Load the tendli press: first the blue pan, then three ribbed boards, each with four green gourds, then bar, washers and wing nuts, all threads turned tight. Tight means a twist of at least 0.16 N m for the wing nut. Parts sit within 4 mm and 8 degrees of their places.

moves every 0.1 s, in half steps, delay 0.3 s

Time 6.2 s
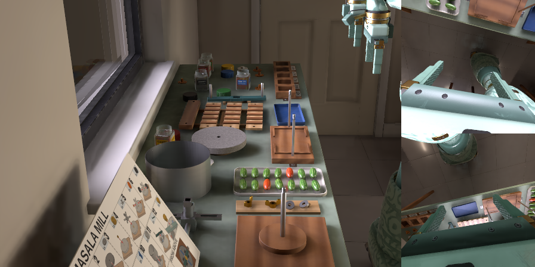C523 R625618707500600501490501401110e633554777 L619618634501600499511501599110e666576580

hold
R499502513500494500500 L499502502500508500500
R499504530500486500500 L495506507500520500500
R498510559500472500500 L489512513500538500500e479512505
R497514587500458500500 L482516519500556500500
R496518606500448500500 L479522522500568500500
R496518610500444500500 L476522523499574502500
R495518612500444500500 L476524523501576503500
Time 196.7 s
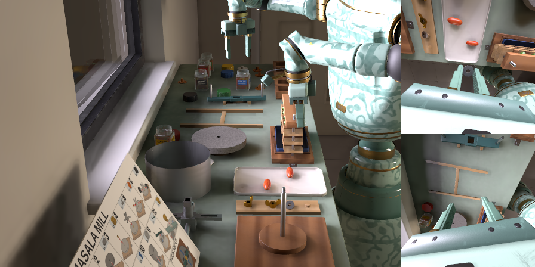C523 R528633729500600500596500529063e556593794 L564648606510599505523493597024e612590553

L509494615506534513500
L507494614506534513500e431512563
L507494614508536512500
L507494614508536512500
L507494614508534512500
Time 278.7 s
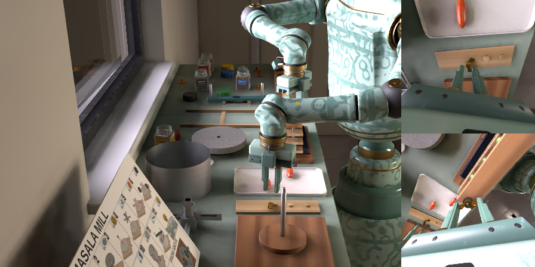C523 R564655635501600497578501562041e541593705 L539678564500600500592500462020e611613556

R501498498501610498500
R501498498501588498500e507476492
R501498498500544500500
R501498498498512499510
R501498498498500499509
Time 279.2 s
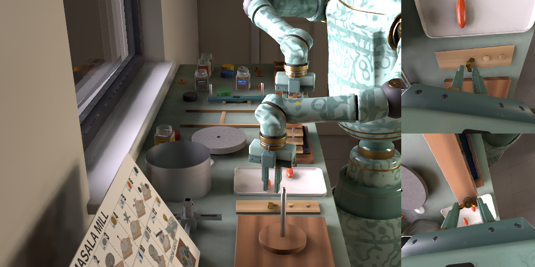C523 R564655635499600499595501469041e542582702 L539678564500600500592500462020e611613556

hold
hold
R502500501500476500500
R502500501500434500500
R500500500499402502500
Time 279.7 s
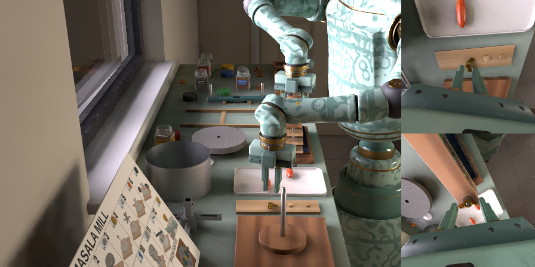C523 R563654635499600498591500459050e543581702 L539678564500600500592500462020e611613556

R500500500499390502500
R502500501499390502500
R502498501500390500500
R502498501499390502500
R500500500497390501500
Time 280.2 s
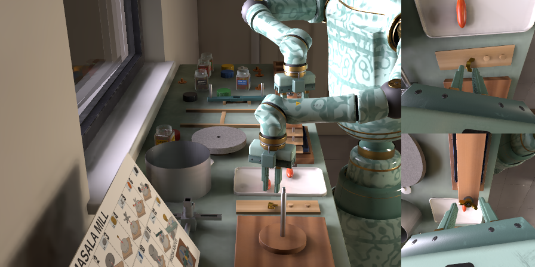C523 R564655635500600498598501518050e541588704 L539678564500600500592500462020e611613556

R501500503497390501500
R501500503499390502500
R502500501499390502500
R502500501500390500500
R502500501500390500500
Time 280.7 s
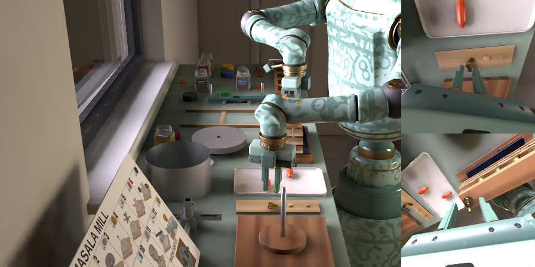C523 R564654635502600498529501596050e541598705 L539678564500600500592500462020e611613556

R500500500499390502500e512542496
R502500501497390501500
R501500503497390501500
R501500503499414502500
R500498500500456500500
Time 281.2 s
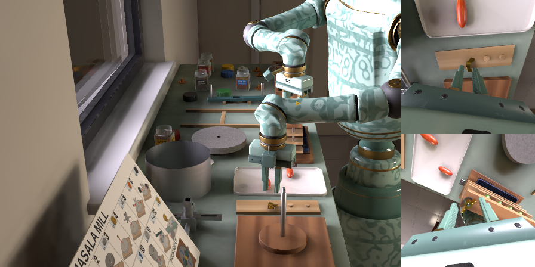C523 R564654635502600501435501576050e543607704 L539678564500600500592500462020e611613556

hold
hold
hold
R502500501500500500483
hold
hold
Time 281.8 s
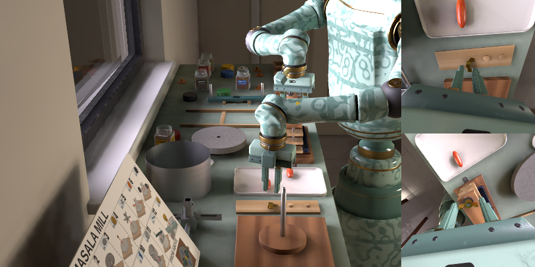C523 R564654635502600501407501536050e544612703 L539678564500600500592500462020e611613556

hold
R502500501500526500500
R502500501500568500491
R502500501500600500500
R502500501502612501500e490470505
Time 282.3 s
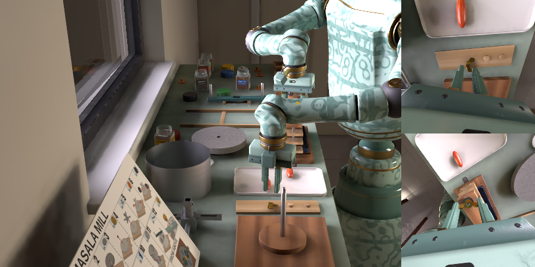C523 R564654635502600501407501538041e544612703 L539678564500600500592500462020e611613556

R502500501503612499500
R503500499501612498500
R503498499501612498500
R501498498503612499500
R501498498503612499500
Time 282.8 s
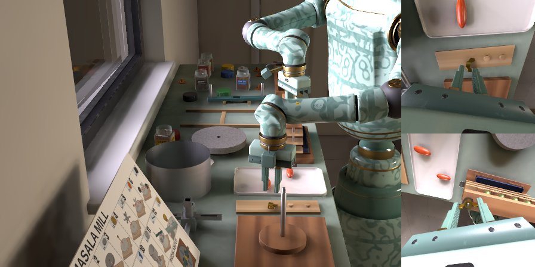C523 R564655635502600499473501596041e542605704 L539678564500600500592500462020e611613556

R501498498501614498500e499466497
R501498498501614498500
R501498498501612498500
R501498498503612499500
R501498496503612499500
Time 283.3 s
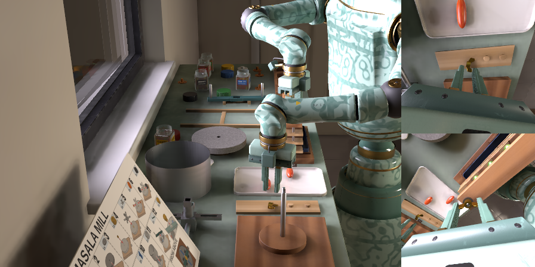C523 R564655635501600498568501573041e541595705 L539678564500600500592500462020e611613556

R501498498500590500500
R500498500500546500500
R501498503500514500500
R502498501
hold
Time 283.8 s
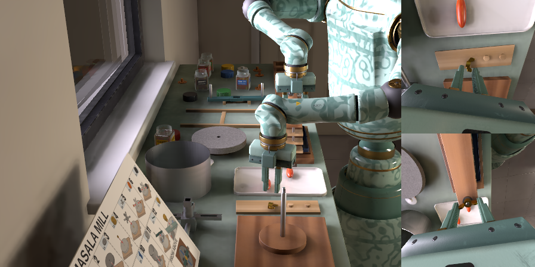C523 R564655635499600498600501494041e542584703 L539678563500600500592500462020e611613556

R502498501500502500510
hold
hold
hold
hold
hold
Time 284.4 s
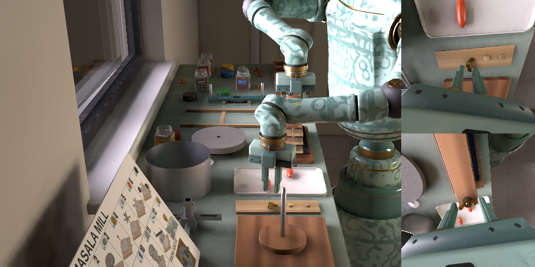C523 R564655635499600498600501491051e542584703 L539678564500600500592500462020e611613556

R500482500 L502518501498500499500
R499460502 L502534501
R497436507 L502542501
R492424516498500499500 L502538501
R479436533484502498500 L502530501
R463456550470504495500 L500522500
R451472565462506492500e456534642 L499510504
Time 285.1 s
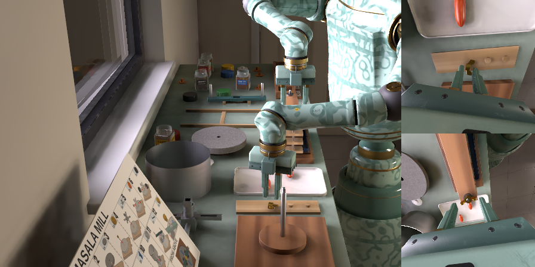C523 R563649635499600498600501491051e542579704 L539683564500600500592500462020e611616557

R445478571462508494500e468550650 L499502504499500502495
R443482575462508494500e484554657
R446482573462508494500e503554653 L503500499498500499495
R445480575462508494500
R445480575462508494500 L500498500500500500497
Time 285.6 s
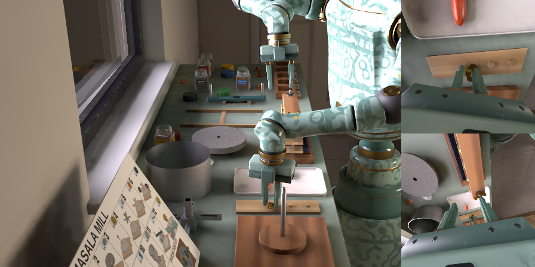C523 R554636648503596473599494488051e534581733 L539689564500600500592500462015e610618559

R446480573464506494500
R447480570465506495500
R457482556472506496500 L502500501
R470488540480504497500
R486494520490502498500
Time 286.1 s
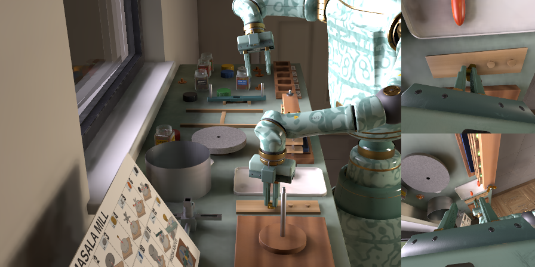C523 R540631668505581441598483485051e540595771 L539689564500600499592500462011e610618559

hold
hold
hold
hold
hold
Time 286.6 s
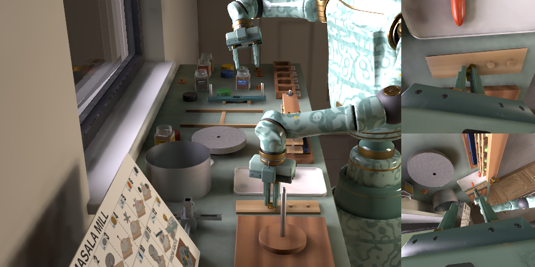C523 R533628677505571429597478485051e549599785 L540689564500600499592500462011e611618558

R501498498
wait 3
L500482500
L500460500
L502428501
L502406501
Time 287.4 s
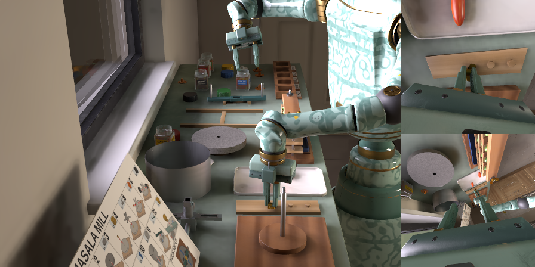C523 R533628676505571429597479485051e548599784 L540689564500600499592500462011e611618558

L501390503
L502384507
L500388523501498498500
L499398540502492494500
L498422559509472487500
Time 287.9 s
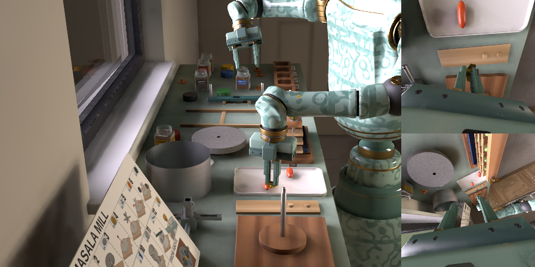C523 R533628676505571429597478485051e548599784 L539670564499600499592500462011e612610555

L500446573517448479500
L498464587520438476500
L497474597519436473500
L496482606519436473500
L494486611521434474500
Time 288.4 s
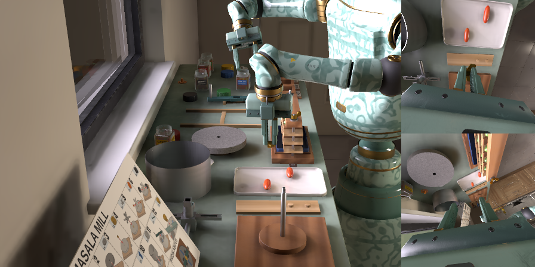C523 R533628676505571429597478485051e548599784 L539648575507600505598494481011e606598556

L494486611521436474500
L494486611521436474500e474488522
L494486611520434476500
L492484610520434476500
L489484612521434474500
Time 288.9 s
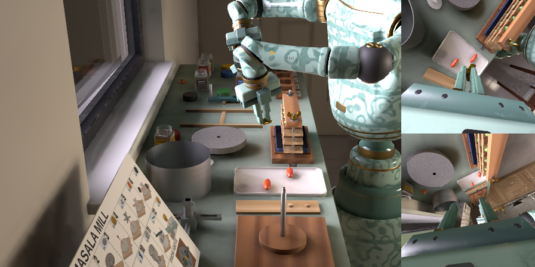C523 R533628676505571430597479485051e548599784 L537643602519593530589470535011e596592563

L487486611521436474500
L487486611520436476500
L486486608520434476500
L487486606520436476500e489496511
L489486601519440477500
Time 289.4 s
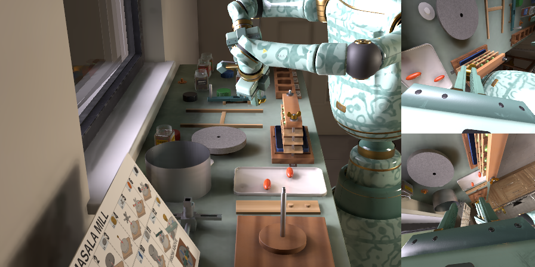C523 R533628676505571430597478485051e548599784 L535640631514582555547445569011e592592568

L493488590514460486500
L500492577507480494500
L503496563
L505496549
L504496527
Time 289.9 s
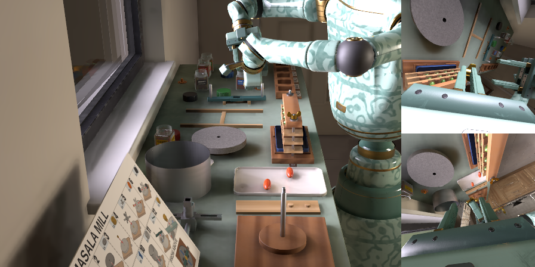C523 R533628676505571430597478485051e548599784 L532637655498572569499431572011e588591572

hold
L502498501
hold
R503502499
R504512489501498498500
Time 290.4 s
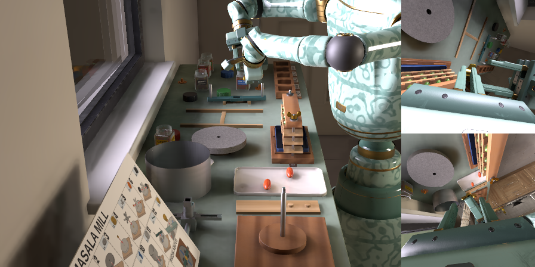C523 R533628676505571429597479485051e548599784 L532636668495571570495430571011e584589576

R507524477503498497500
R506528472
R506526474
R505520481
R503514486
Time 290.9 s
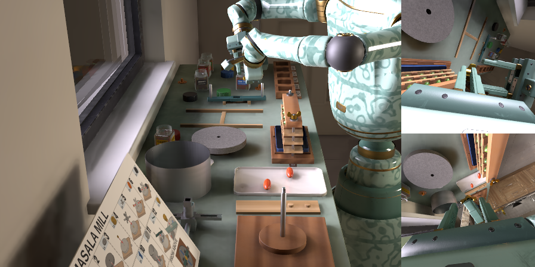C523 R534631673507572430596477486051e547600782 L532636668495571570495430571011e584589576

R501508492
hold
hold
R502498501500500500482
hold
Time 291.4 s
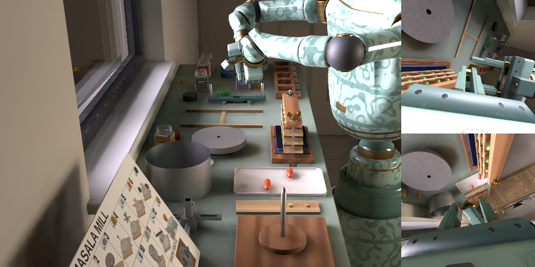C523 R534636669507572431596477486051e545603778 L532636668495571570495430571011e584589576

hold
hold
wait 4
L500500500500500500510
L500500500500500500509
hold
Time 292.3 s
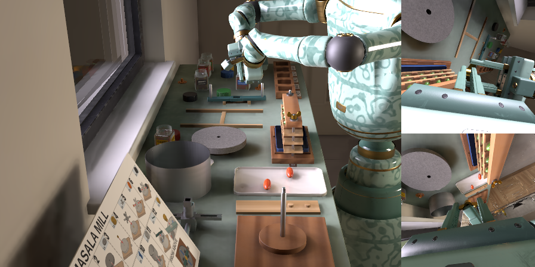C523 R534636669507572431596477486041e545603778 L532636668495571570495430571011e584589576

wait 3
L502488490
L504478478
L504466467
L508460458
L518462436494500500500e535466464
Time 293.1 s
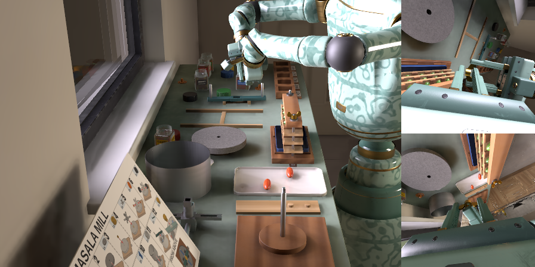C523 R534636669507572431596477486041e545603778 L532636668495571570495430571020e585589576

R502500501500498500500 L532472418485500501500
R509500504503488503500 L542488407475500499500
R517502506506474507500 L552506404471500497500
R525504512509454510500 L555514403469500497500
R534506517512438513500 L555514401467502496500
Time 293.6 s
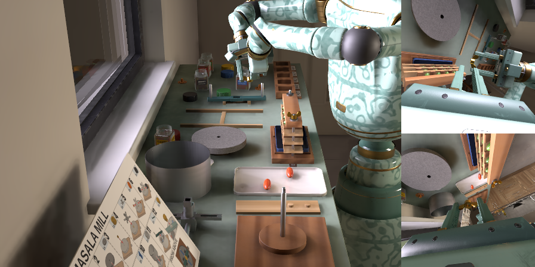C523 R534636669507572431596477486041e545603778 L535627653495574567495433574020e593583568

R540506520514430514500 L555514401467502496500
R541506522515426517500 L555514401467500496500e561476470
R540508524515426517500 L556512399467500498500e562478473
R537508525515426517500 L554512399467500498500e561482476
R537508525516426515500 L553512401467500496500
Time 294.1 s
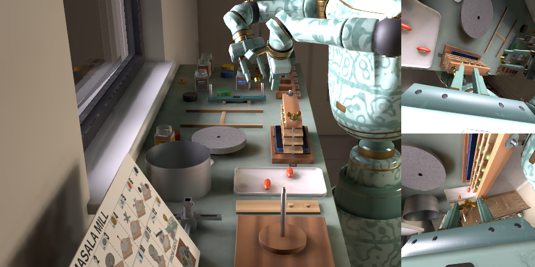C523 R541637673527579445595486527041e542602773 L549629628497589545494455589020e608576557

R535508526518426515500 L553512401467500496500
R533508526517426517500 L553510401469500497500
R531506525512426518500 L553510407469500497500
R530506522504428517500 L541508428475500497500
R528506522494428517500 L528504451482500497500
